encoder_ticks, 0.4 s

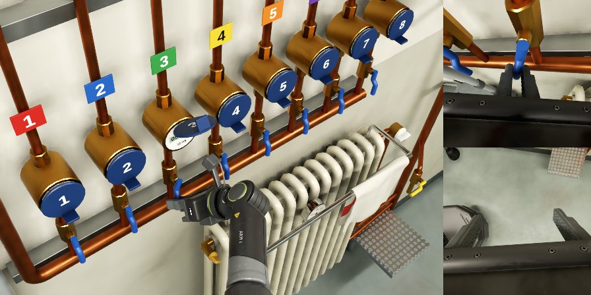R joints 40 24 74 -129 100 -49, 636 -246 945, 17 46 -87, 88 -47 -8, 110. L joints -9 127 85 75 -65 51, 466 725 1315, 29 75 -59, 74 -57 -37, 13. Torso joints 748. Camera -188 551 2283, 65 8 -76, 15 -99 2
2501,2325,2895,586,3187,1494,110,1944,3499,3012,2907,1310,2627,13,748

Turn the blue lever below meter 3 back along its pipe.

2503,2327,2882,589,3181,1487,110,1994,3472,2998,3006,1364,2687,0,748
